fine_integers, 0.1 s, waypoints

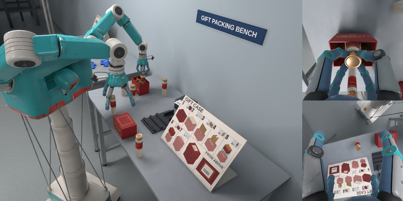R 468 -37 416, 0 0 -100, 0 100 0, 126, tips 0 -73 123, 72 0 123, 0 72 123, -72 0 123. L 172 672 157, 1 0 -100, 97 26 1, 29, tips 0 22 123, 21 0 123, 0 -21 123, -22 0 123. Base. Camera 934 -639 916, -38 74 -56, 88 48 4
46822,-3667,41648,-11,-31403,5,12610,0,-7259,12320,7237,0,12328,0,7240,12327,-7238,0,12328,17157,67218,15700,19037,24882,70,2898,0,2181,12272,2069,0,12283,0,-2057,12316,-2176,0,12328,0,0,0

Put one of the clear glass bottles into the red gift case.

46825,-3772,41665,-9,-31408,2,12610,0,-7253,12323,7235,0,12329,0,7235,12329,-7235,0,12329,17168,67198,15788,19036,24878,75,2792,0,2285,12272,2173,0,12285,0,-2166,12324,-2283,0,12332,20,2,5
